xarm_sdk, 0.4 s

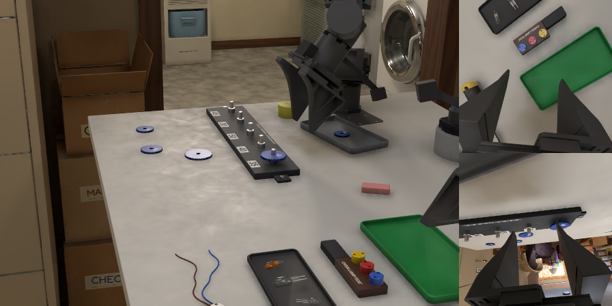R 264 -114 63, 60 -3 -80, 3 100 -2, 61. L 341 331 102, 39 -23 -89, -78 -60 -19, 75. Camera 867 911 467, -38 -85 -37, -92 40 1
right.set_servo_cartesian([263.8, -113.9, 62.7, -178.9, 37.0, 179.1])
right.set_gripper_position(687)
left.set_servo_cartesian([341.3, 331.4, 102.1, -167.9, -24.2, -57.7])
left.set_gripper_position(850)

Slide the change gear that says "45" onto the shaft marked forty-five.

right.set_servo_cartesian([331.7, -80.9, 68.6, -178.7, 40.3, 169.7])
